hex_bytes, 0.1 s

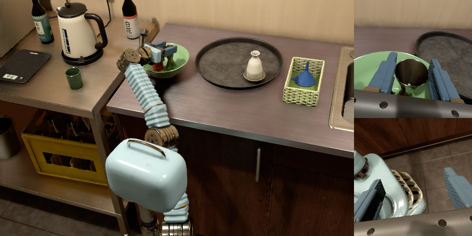R 214 1200 463, 15 64 75, 94 14 -30, 94. L -106 964 1517, 64 24 73, 75 0 -66, 50. Camera 2053, -5 66 75, 100 7 0

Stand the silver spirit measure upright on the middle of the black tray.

8008008008008008000008C888D7D283281E7FD92A
